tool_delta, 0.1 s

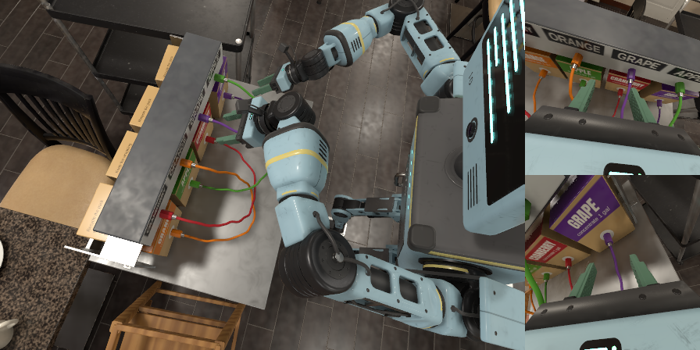R 59 808 603, -80 61 -1, 29 39 87, 60. L -40 643 347, -73 66 15, 21 0 98, 60. Base. Camera 1717, 8 94 33, 100 -9 0

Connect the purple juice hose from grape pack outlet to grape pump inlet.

R501498446484502494500 L493448481505499496500
